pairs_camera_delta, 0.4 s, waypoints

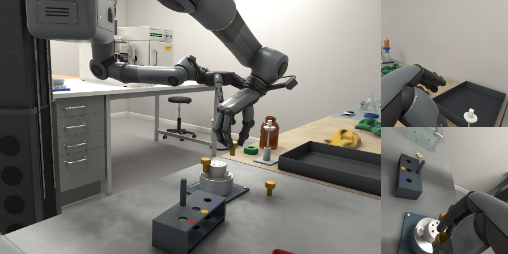R 111 35 820, -4 98 21, -92 5 -40, 18, tips 17 29 123, 25 62 125, 6 65 125, -14 43 57. L 158 -115 1131, 43 77 -47, -90 35 -25, 96, tips 17 13 122, 29 -106 123, 6 -107 125, -18 -107 121. Base. Camera 337, 4 -98 -21

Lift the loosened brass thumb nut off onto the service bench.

R: position x=+60 y=+9 z=-29 rotation rx=-2.2 ry=+47.9 rz=+10.0 grip=-2 thumb thumb_x=+0 thumb_y=+2 thumb_z=+0 index index_x=+0 index_y=+0 index_z=-1 middle middle_x=+0 middle_y=-2 middle_z=-1 ring ring_x=+0 ring_y=-2 ring_z=+4 | L: position x=-1 y=+0 z=-1 | base forward=+0 left=+0 turn_left=+0.0
